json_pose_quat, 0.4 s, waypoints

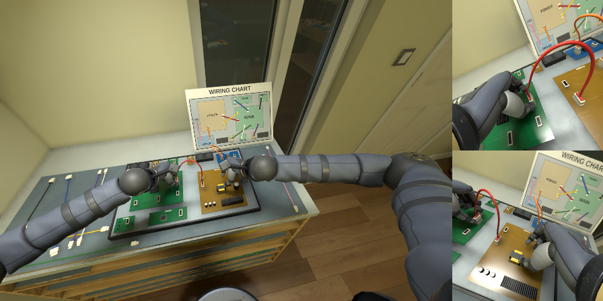R 499 -45 94, -2 38 -93, 100 8 1, 19, tips 15 23 125, 15 71 126, 6 43 74, -10 40 66, -21 39 59. L 533 144 68, 8 -29 -95, -99 -12 -5, 6, tips 15 -34 124, 16 -64 126, 6 -45 62, -10 -43 56, -21 -41 51. Base. Camera 129 -10 625, 70 -8 -71, -11 -99 0
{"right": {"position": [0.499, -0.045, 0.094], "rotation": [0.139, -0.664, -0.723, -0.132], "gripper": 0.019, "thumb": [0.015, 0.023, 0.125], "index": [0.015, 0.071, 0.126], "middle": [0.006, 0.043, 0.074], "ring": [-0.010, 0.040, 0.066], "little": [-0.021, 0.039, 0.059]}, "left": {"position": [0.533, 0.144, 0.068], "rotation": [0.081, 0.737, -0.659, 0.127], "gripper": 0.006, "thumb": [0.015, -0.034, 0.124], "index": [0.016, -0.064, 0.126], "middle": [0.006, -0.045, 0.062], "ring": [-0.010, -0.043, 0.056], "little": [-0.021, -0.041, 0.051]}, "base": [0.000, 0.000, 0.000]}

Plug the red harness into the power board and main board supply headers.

{"right": {"position": [0.500, -0.045, 0.094], "rotation": [0.139, -0.664, -0.722, -0.132], "index": [0.015, 0.071, 0.125], "middle": [0.006, 0.044, 0.074]}, "left": {"position": [0.534, 0.145, 0.059], "rotation": [0.095, 0.741, -0.654, 0.117], "gripper": 0.000, "thumb": [0.019, -0.068, 0.107], "index": [0.022, -0.027, 0.107], "ring": [-0.010, -0.043, 0.057], "little": [-0.022, -0.041, 0.051]}}
